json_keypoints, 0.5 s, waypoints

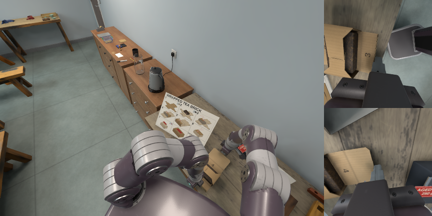R 535 -209 43, 5 -2 -100, 90 -42 5, 0. L 276 -78 29, 4 -19 -98, -89 44 -12, 0. Base. Camera 14 31 937, 61 27 -75, 41 -91 0
{"right": {"points": [529.3, -206.6, 162.9, 526.4, -204.8, 42.5, 544.5, -213.3, 43.6]}, "left": {"points": [271.2, -55.2, 146.6, 267.4, -73.5, 27.6, 285.1, -82.4, 30.1]}, "base": [0.0, 0.0, 0.000]}

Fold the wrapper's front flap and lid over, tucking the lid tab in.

{"right": {"points": [530.4, -207.0, 162.7, 527.0, -204.8, 42.4, 545.4, -213.5, 43.4]}, "left": {"points": [351.3, -33.0, 166.5, 316.5, -85.9, 64.0, 334.6, -94.4, 64.2]}, "base": [-0.1, 0.0, 0.000]}
